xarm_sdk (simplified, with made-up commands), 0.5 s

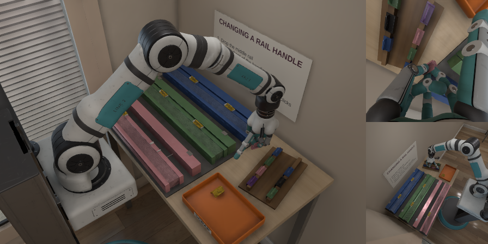R 644 -136 65, 2 3 -100, 25 97 3, 11, tips 0 -7 147, 112 -36 130, 11 11 149, -10 15 150, 20 7 93. Base. Camera -37 -654 942, 41 60 -68, 81 -58 -3
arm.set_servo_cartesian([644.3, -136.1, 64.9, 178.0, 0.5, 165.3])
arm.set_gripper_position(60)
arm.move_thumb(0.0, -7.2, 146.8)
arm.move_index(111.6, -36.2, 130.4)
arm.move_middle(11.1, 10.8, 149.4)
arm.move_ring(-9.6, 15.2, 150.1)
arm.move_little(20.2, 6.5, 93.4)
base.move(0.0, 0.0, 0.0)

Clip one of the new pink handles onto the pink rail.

arm.set_servo_cartesian([556.9, -52.7, 69.1, 177.4, 0.9, 142.0])
arm.set_gripper_position(0)
arm.move_thumb(0.0, -1.5, 143.8)
arm.move_index(112.6, -36.8, 129.2)
arm.move_middle(11.0, 7.7, 148.3)
arm.move_ring(-8.7, 9.5, 147.9)
arm.move_little(20.5, 6.6, 93.7)
base.move(-0.2, 0.1, 0.0)
